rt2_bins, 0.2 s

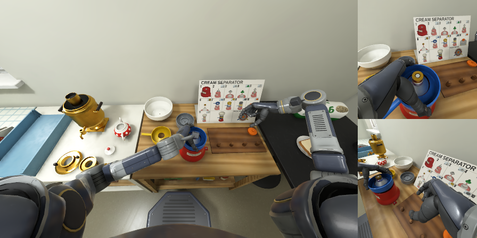R 471 -343 233, -30 49 -82, 86 52 0, 32, tips 15 14 124, 15 79 125, 6 44 74, -10 40 66, -21 39 60. L 419 -85 149, 7 -59 -81, -100 -9 -2, 96, tips 16 22 117, 21 -117 118, 4 -116 120, -12 -112 119, -28 -108 100. Base. Head 0 52. Camera 108 -2 712, 61 0 -79, 0 -100 0

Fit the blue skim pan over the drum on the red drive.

0 128 128 128 128 128 128 170 128 128 128 128 128 128 128 128 128 128 128 128 128 128 128 128 129 125 128 128 128 0 128 128 128 128 128 128 128 128 128 128 128 128 128 128 128 128 128 128 128 128
